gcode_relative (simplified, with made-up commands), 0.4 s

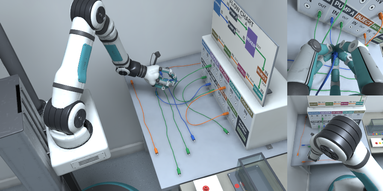R 557 248 122, 83 -28 -48, -46 -83 -31, 7, tips 0 -13 144, 12 -4 143, 6 9 143, -6 9 143, -11 -4 143. Camera 163 -771 1170, 16 68 -72, 94 -33 -10

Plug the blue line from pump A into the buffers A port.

G91 G1 X74.4 Y45.8 Z27.6 A-1.5 B-7.2 C7.2 S0.0
M100 (thumb) 0.0 5.2 -4.1
M100 (index) -6.2 2.2 -6.1
M100 (middle) -4.2 -5.0 -6.2
M100 (ring) 3.2 -5.4 -5.9
M100 (little) 7.5 2.3 -7.8
